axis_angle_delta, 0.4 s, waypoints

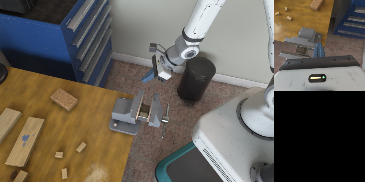R 430 225 166, 28 51 -81, 88 -48 0, 0. Camera 10 557 823, 48 -34 -81, -52 -85 5

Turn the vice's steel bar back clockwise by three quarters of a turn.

position: -0.9 -4.2 -3.0; rotation: 0.87 -0.19 0.46 18.0
